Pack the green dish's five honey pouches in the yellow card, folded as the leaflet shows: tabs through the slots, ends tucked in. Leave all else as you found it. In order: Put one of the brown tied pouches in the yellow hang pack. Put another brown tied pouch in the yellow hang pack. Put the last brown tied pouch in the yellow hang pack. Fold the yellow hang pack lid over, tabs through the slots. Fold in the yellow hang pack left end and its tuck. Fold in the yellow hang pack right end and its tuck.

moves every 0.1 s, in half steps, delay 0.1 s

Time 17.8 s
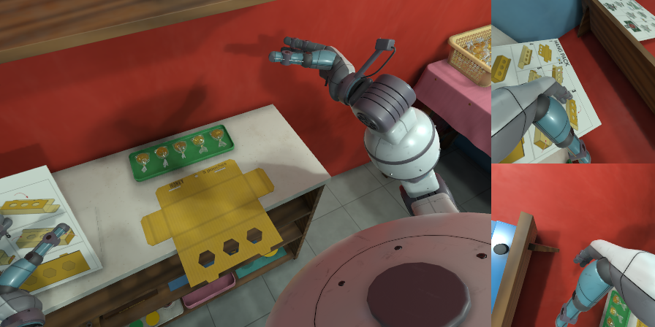C554 R520597399406493534529537588119t521486652i530630654m506630655e626687355 L390638310514496599599493486119t521513652i530370654m506370654e453726189

hold
R504494501504500495500
R510484503508500486500
R521480506513500475500
R527482507518500466500
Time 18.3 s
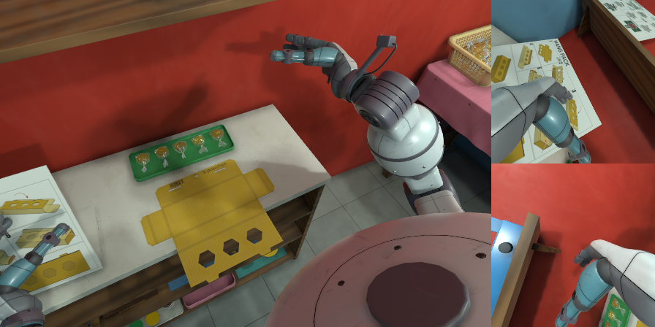C554 R522596399406498533531532590119t521486652i530630654m506630655e628684356 L390638310514496599599493486119t521513652i530370654m506370654e453726189

R533490509523500459500e576430504
R536494509522500457500e584428498
R541500508521498456500
R541506508518498456500
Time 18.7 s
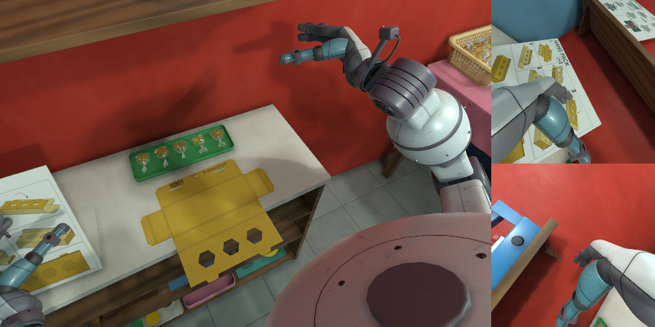C554 R530595401409522535537504593119t521486652i530630654m506630655e647667357 L390638310514496599599493486119t521513652i530370654m506370654e453726189

R542516507516498455500
R542520507516496455500
R544528505513494455500
R546534505512494454500e582438454
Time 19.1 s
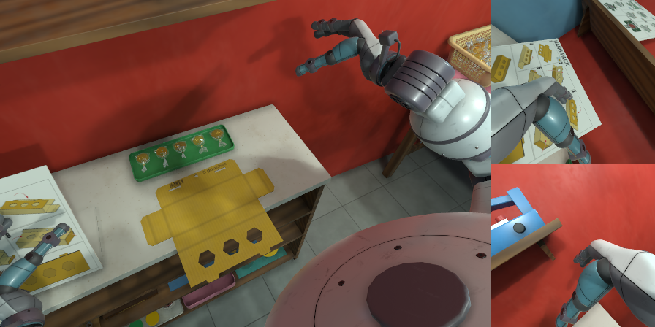C554 R539600403419546537532482593119t521486652i530630654m506630655e663655351 L390638310514496599599493486119t521513652i530370654m506370654e453726189

R549542504512494454500
R549548501511492456500
R548554499509490454500e538500456
R551560498507488453500e523526459
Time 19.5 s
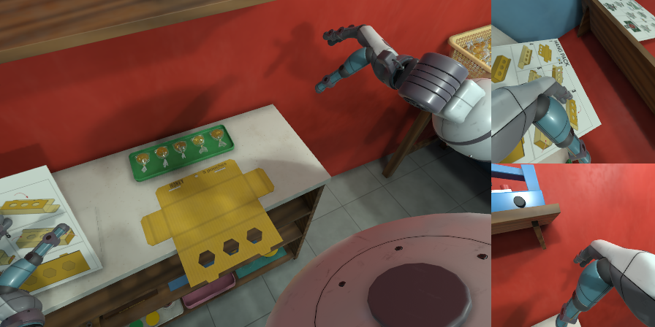C554 R550611403436567538518465592119t521486652i530630654m506630655e675648341 L390638310514496599599493486119t521513652i530370654m506370654e453726189

R551566498506488455500
R552570497506486455500
R553574492503486455500
R553578489503484455500
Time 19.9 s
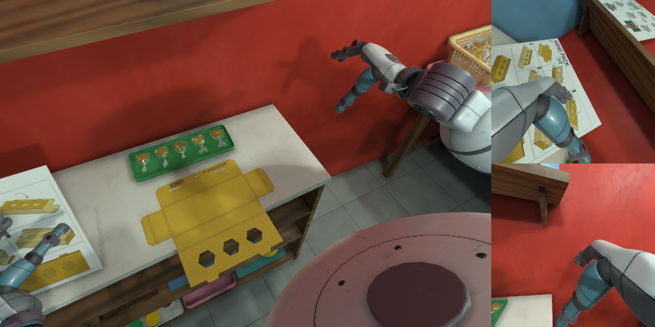C554 R560624403454581537500458591119t521486652i530630654m506630655e678655334 L390638310514496599599493486119t521513652i530370654m506370654e453726189

R546574489501484461500
R536564492501486468500
R522542494500492480500
R510520497
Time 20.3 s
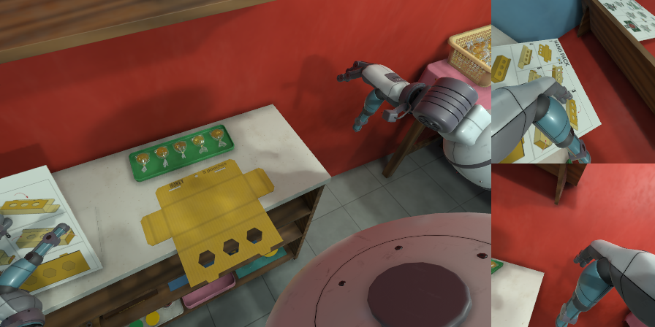C554 R570639401473590535479459589119t521486652i530630654m506630655e681665323 L390638310514496599599493486119t521513652i530370654m506370654e452726189

hold
hold
hold
B497498500
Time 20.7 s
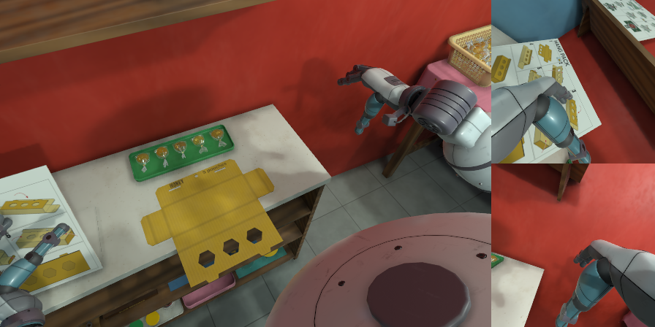C554 R570640401473590535479460589119t521486652i530630654m506630655e681665323 L390638310514496599599493486119t521513652i530370654m506370654e453726189

B488493500
B475486501
B463478501
B454473501
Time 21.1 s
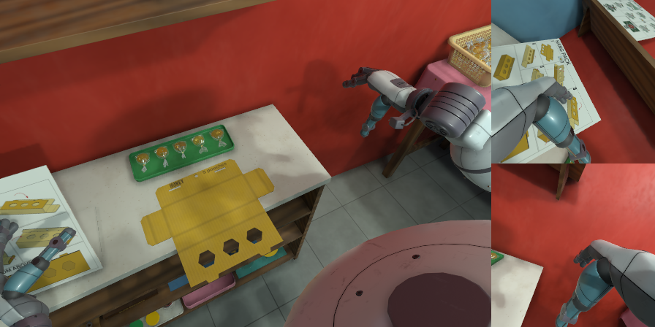C554 R576640398474590534479460589119t521486652i530630654m506630655e685665320 L395639307514496599599492486119t521513652i530370654m506370654e457726187

B448469501
B445468502
B446468502
B450471502
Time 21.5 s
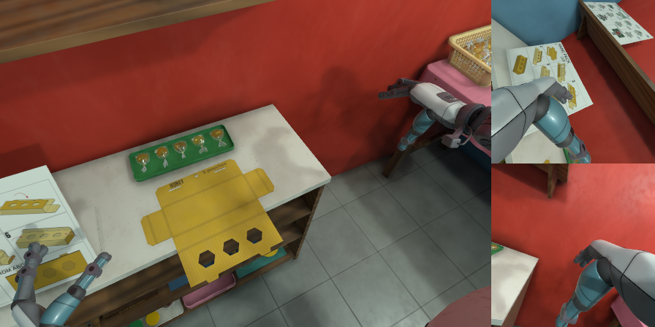C554 R601640384473590534478460589119t521486652i530630654m506630655e712665306 L421638292513496599599493487119t521513652i530370654m506370654e484726171

B456474501
B466480501
B477487501
B490494500
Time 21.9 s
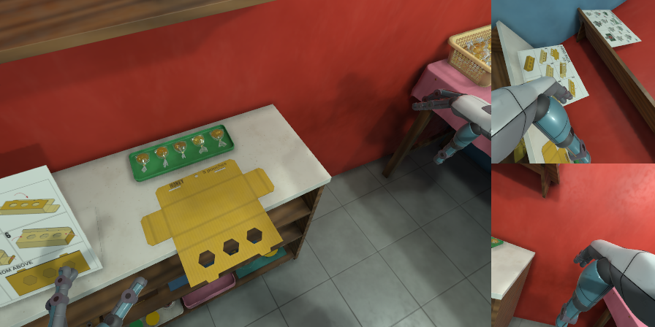C554 R615640376473590534478459589119t521486652i530630654m506630655e725665299 L436637283513496599599493487119t521514652i530370654m506370654e498726164

hold
hold
hold
hold
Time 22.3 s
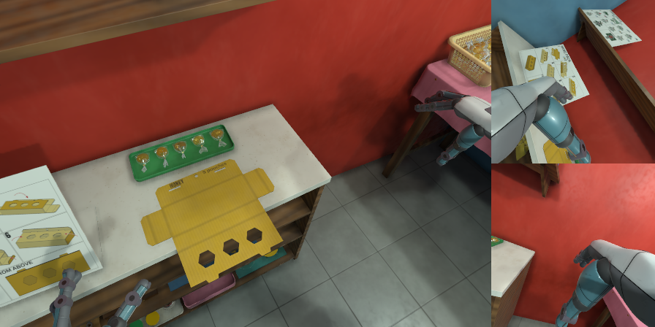C554 R615640376473590534478460589119t521486652i530630654m506630655e727665298 L436638284513496599599492487119t521514652i530370654m506370654e500726163

hold
hold
hold
hold
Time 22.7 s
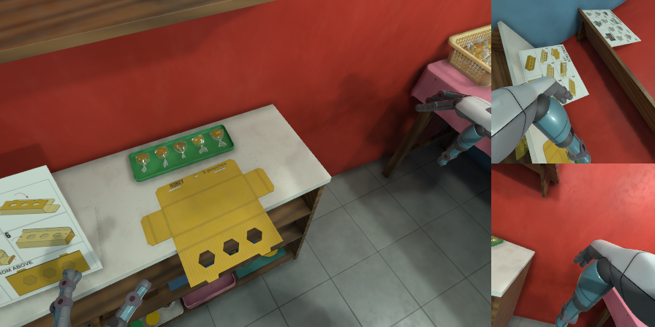C554 R616640375473590534478460589119t521486652i530630654m506630655e727665298 L436638283513496599599493487119t521514652i530370654m506370654e500726163

hold
Lm500501500
Li498500500m500515501
Li495500500m500553484
Li493500499m502569455
Li494500499m503551447
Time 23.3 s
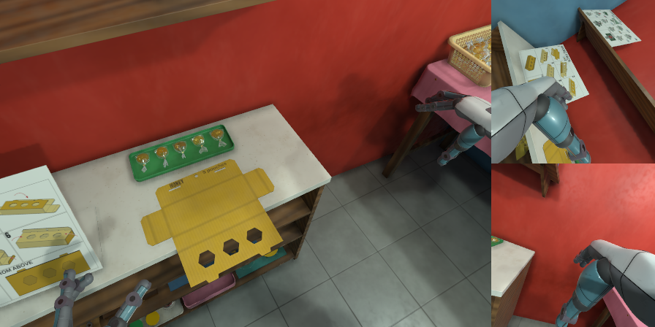C554 R616640375473590534478460589119t521486652i530630654m506630655e727665298 L436638283513496599599493487095t521514652i525371653m506426635e500726163

Lm502520462
hold
Lm500502492
Lm500500495
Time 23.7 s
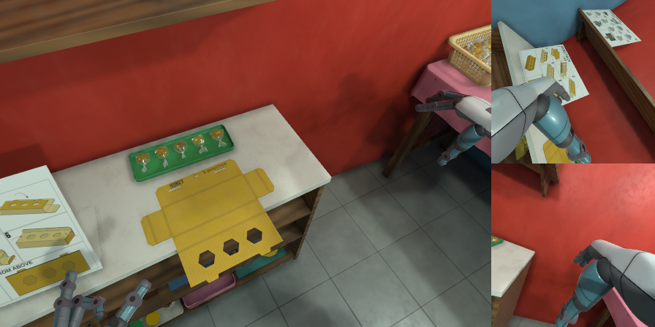C554 R616640375473590534478460589119t521486652i530630654m506630655e727665298 L436638283513496599599493487085t521514652i522371653m508446596e500726163

hold
Ri499500500m500498500
Ri497500500m500476498
Ri494500500m500446482
Ri493500499m502435454
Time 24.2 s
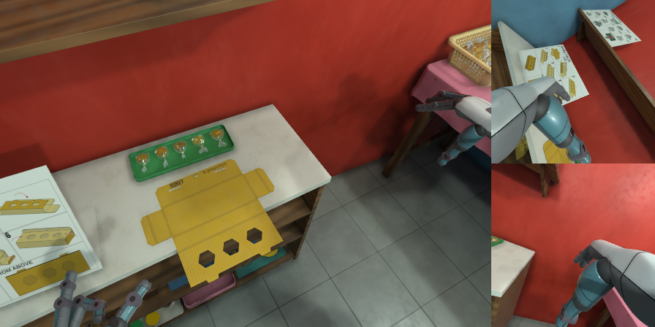C554 R616640375473590534478460589114t521486652i528629653m506613653e727665298 L436638283513496599599493487085t521514652i522371653m508445593e500726163

Rm503454449
Rm502481465
hold
Rm500499492
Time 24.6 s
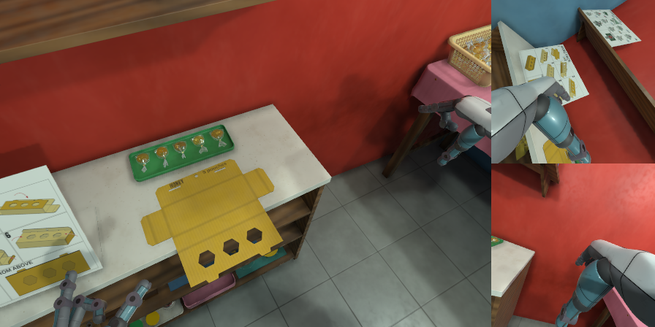C554 R616640375473590534478460589084t521486652i522626654m508555601e727665298 L436638283513496599599493487085t521514652i522371653m508445593e500726163

hold
hold
L496504519495502504500t500498500i500509502
L489510542488506509500t500495501i500512502
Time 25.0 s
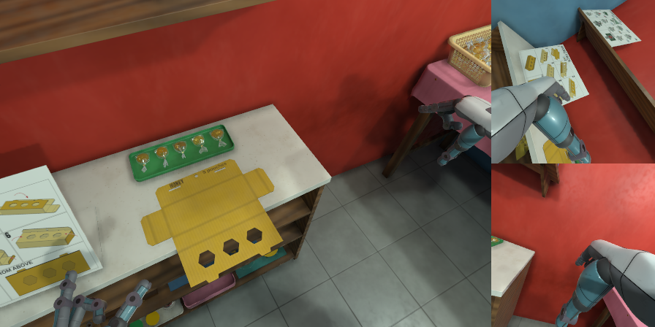C554 R616640375473590534478460589083t521486652i522626654m508554594e727665298 L436638283513496599599493487085t521514652i522371653m508445593e500726163

L484520568482510517500t500492501i500513501
L485530586478514523500t500491501i500511500
L489534597475516526500t500490500i500510500
L494534601474518528500t500490500i500510500
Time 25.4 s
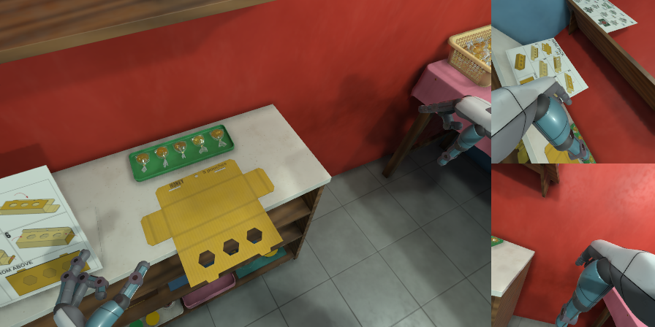C554 R616640375473590534478460589083t521486652i522626654m508554593e727665298 L434643298520512597598503479066t522504653i522388654m508445593e483718166

L500532603475520529500t500490500i500510500
L504530604474522531500t500490500i500506500
L512528604476524532500t500489500i500505500
L516526605476526535500t500489500i500505500
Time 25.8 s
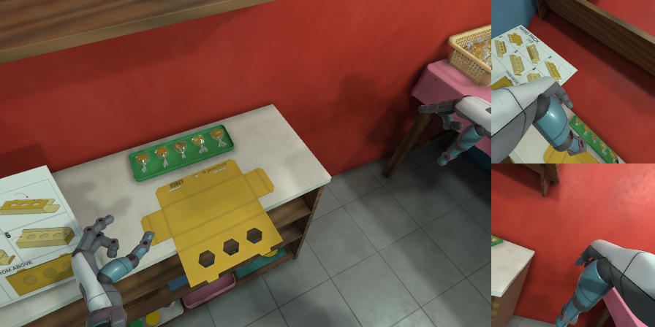C554 R616640375473590534478460589083t521486652i522626654m508554593e727665298 L434650317528531591592516466050t522492653i522399654m508445593e470710171

L520526606479528537500t500497500i500505500m500500499
L524522604481528538500t501486499i502517498m500500497
L530522600481530538500t500499500i500501500m501500500
L532518597480530540500t499500500i499497500m500500501
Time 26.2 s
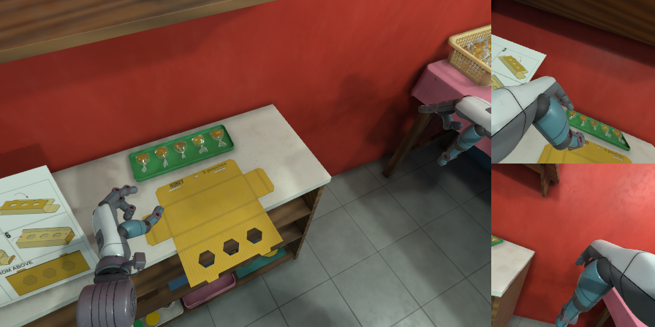C554 R616640375473590534478460589083t521486652i522626654m508554593e727665298 L438657341534555576575533443029t522478653i523412654m508445591e451693187

L534516594483532540500t499503500i498492501
L535512589485532539500
L534512584487532540500i500499500
L535510579489532542500
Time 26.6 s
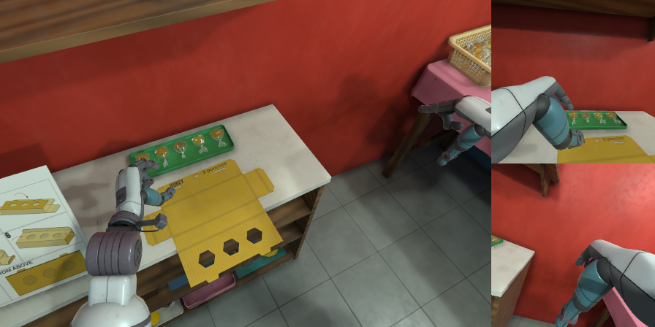C554 R616640375473590534478460589083t521486652i522626654m508554593e727665298 L445661359531573561549542424036t521481653i521404655m508445593e444682204

L535510577490534540500
L534510574490534540500
L534508571490534540500
L533508565491534541500
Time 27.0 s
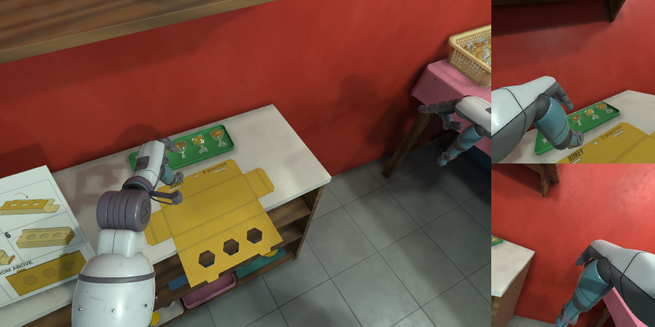C554 R616640375473590534478460589083t521486652i522626654m508554593e727665298 L451664374520585548517545412035t521481653i522404654m508445593e443672221

L530506560493534540500
L529506557493534540500
L525504557493534540500
L523506552493534540500
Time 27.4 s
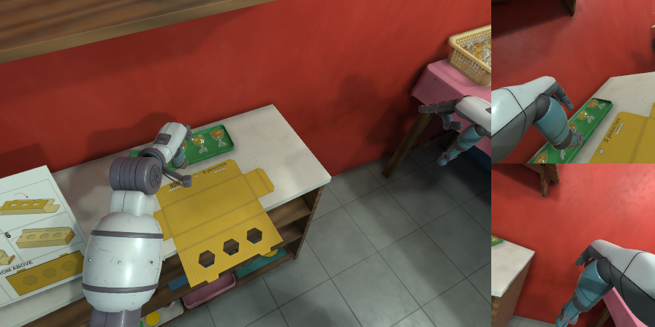C554 R616640375473590534478460589083t521486652i522626654m508554593e727665298 L456666385507591540487541410035t521481653i522404654m508445593e444666233

L519506547495534539500
L518504546495536539500
L515502544495536539500
L511500541495536539500
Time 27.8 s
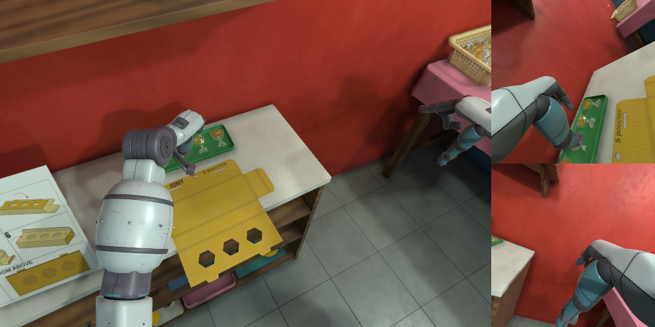C554 R616640375473590534478460589083t521486652i522626654m508554593e727665298 L459668397488593536451526417035t521481653i522404654m508445593e450655251

L508500539495534539500
L505498536495534536500
L504500528495528529500e520460540
L501502518498520523500
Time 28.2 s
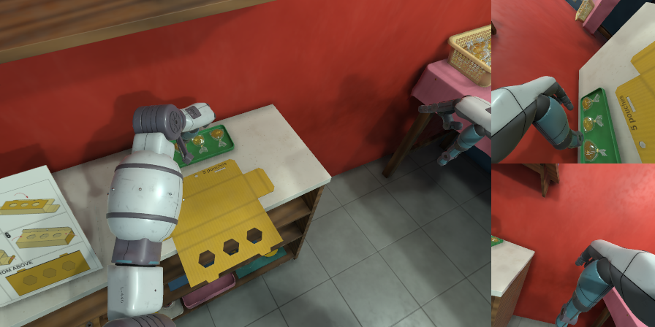C554 R616640375473590534478460589083t521486652i522626654m508554593e727665298 L460667405473589538427507432035t521481653i522404654m508445593e455647261

L500502510499512512500
L500502503499504504500
hold
L500500500
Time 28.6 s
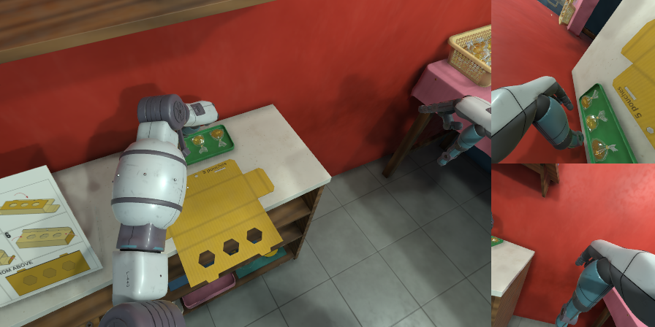C554 R616640375473590534478460589083t521486652i522626654m508554593e727665298 L460668406469587539422500437035t521481653i522404654m508445593e456645263

L499504502
L496528505
L496554509
L494570511
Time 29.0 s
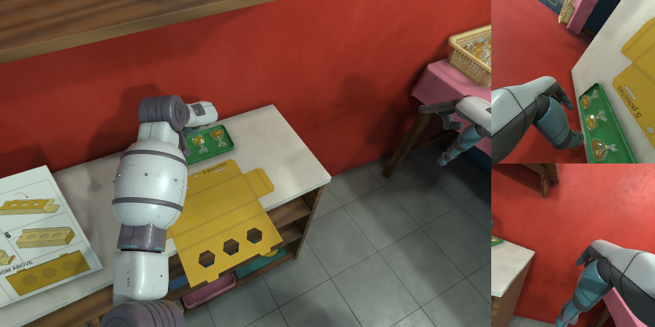C554 R616640375473590534478460589083t521486652i522626654m508554593e727665298 L460671407468587538423500437035t521481653i522404654m508445593e457648263

L494564511
L495540506
hold
hold
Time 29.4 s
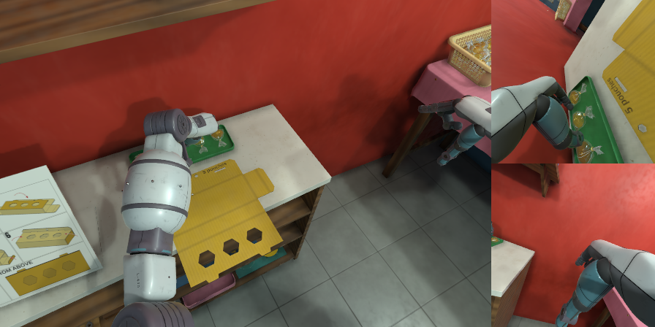C554 R616640375473590534478460589083t521486652i522626654m508554593e727665298 L459682409468587538423500437035t521481653i522404654m508445593e459651264

hold
L500500500
L500502500
L500506500
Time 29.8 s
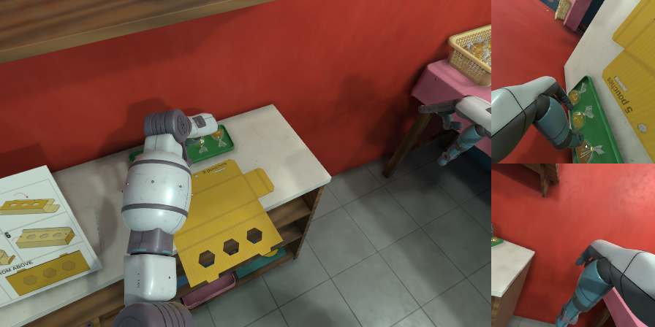C554 R616640375473590534478460589083t521486652i522626654m508554593e727665298 L459682409468587539423500437035t521481653i522404654m508445593e459651264

L500510500
L500512500
L499512502
L499512502
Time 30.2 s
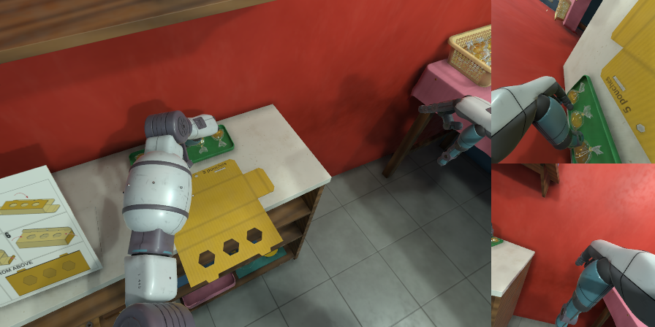C554 R616640375473590534478460589083t521486652i522626654m508554593e727665298 L459684409468587539423500437035t521481653i522404654m508445593e459652264

L499514502
L499514502
L499514502t501500501
L499514502
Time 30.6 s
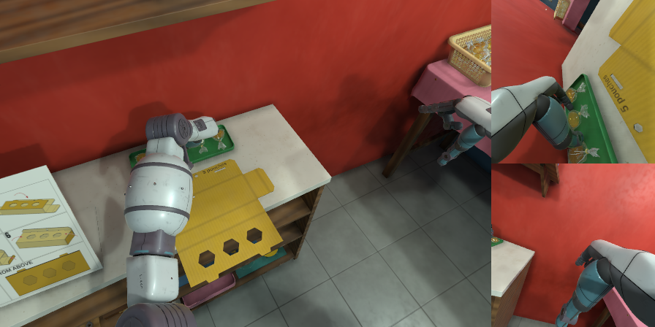C554 R616640375473590534478460589083t521486652i522626654m508554593e727665298 L458686409468587539423500437035t521481653i522404654m508445593e460653264

L500500500
hold
Lt501500500
Li500499501
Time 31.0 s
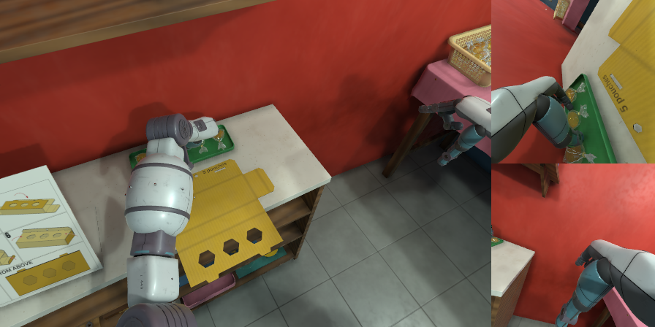C554 R616640375473590534478460589083t521486652i522626654m508554593e727665298 L458686409468587539423500437035t521480654i521404654m508445593e459653264

hold
hold
Lt500498500i500502500
Lt500495500i500506500
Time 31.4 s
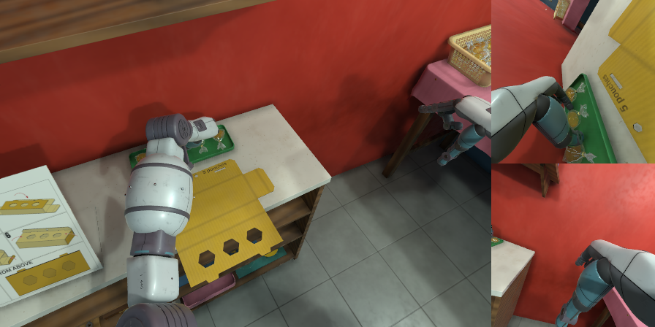C554 R616640375473590534478460589083t521486652i522626654m508554593e727665298 L458686409468587539423500437035t522480654i521403655m508445593e460653264

Lt500492500i501509500
Lt500490500i501511500
Lt500489500i502511500
Lt500491500
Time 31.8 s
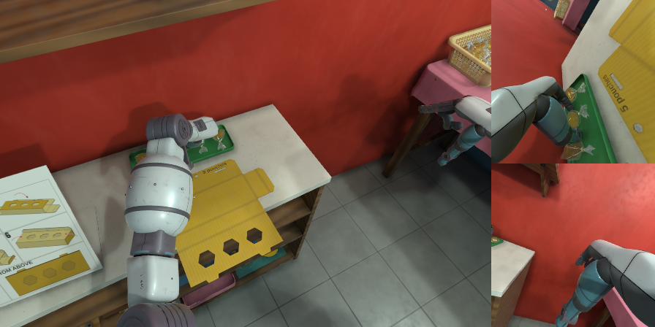C554 R616640375473590534478460589083t521486652i522626654m508554593e727665298 L459686409468587539423500437022t522471654i522412655m508445593e460653264

Lt500496499i501507499
Lt500499499
Lt500497499i501508499m500500498
Lt500496499i501507499m500501496
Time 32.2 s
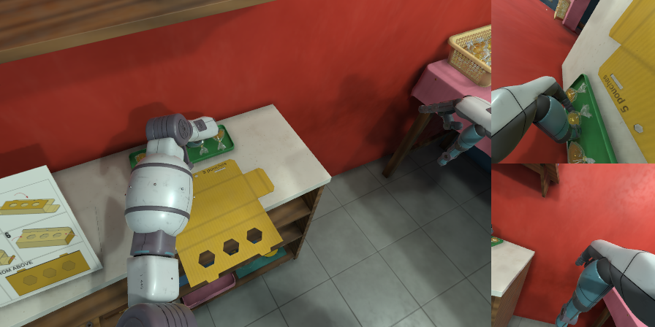C554 R616640375473590534478460589083t521486652i522626654m508554593e727665298 L459686409468587539423500437015t521467653i523416655m508445593e460653264

hold
Lm500500496
hold
L498502499m500499497
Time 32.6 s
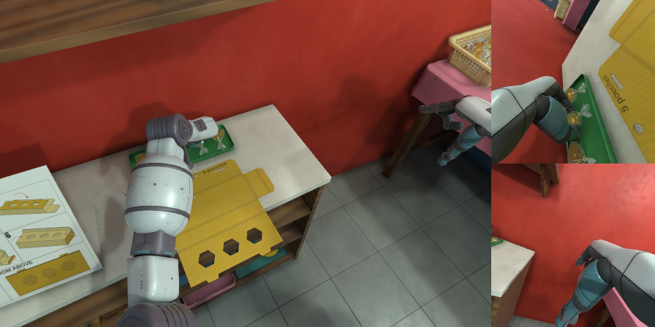C554 R616640375473590534478460589083t521486652i522626654m508554593e727665298 L459686409468587539423500437012t522465653i523420655m508446587e460653264

L502478494
L508448486
L521434468i500504499
L536448449500502500500
